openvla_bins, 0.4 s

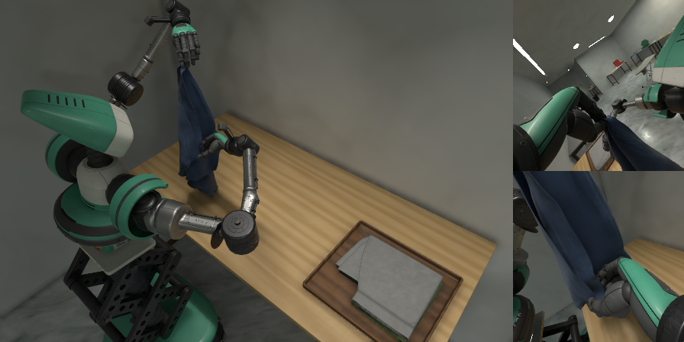R -203 -70 1331, -81 47 35, -7 -67 74, 29, tips 15 24 125, 21 68 126, 4 69 125, -12 70 122, -28 71 109. L -229 -343 1155, 18 98 13, -17 -10 98, 0, tips 16 -35 123, 21 -48 125, 5 -47 126, -12 -47 122, -28 -48 109. Base. Camera 1930, -5 -74 -67

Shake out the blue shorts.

125 130 126 128 128 128 38 128 133 128 128 122 128 128 123 128 128 123 128 128 123 128 128 128 128 128 128 128 0 128 128 128 128 128 128 128 128 128 128 128 128 128 128 128 128 128 128
